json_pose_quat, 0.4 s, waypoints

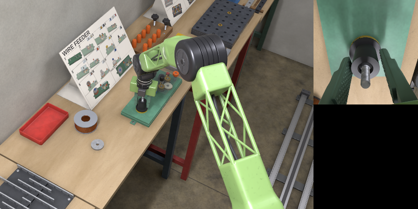R 997 -122 54, 0 0 -100, -70 -71 0, 43. Base. Camera -18 574 1352, 55 -42 -72, -53 -85 9
{"arm": {"position": [0.997, -0.122, 0.054], "rotation": [0.000, -0.925, 0.380, 0.001], "gripper": 0.043}, "base": [0.000, 0.000, 0.000]}

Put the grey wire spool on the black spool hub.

{"arm": {"position": [1.002, -0.101, 0.119], "rotation": [0.001, -0.925, 0.380, 0.000], "gripper": 0.094}}
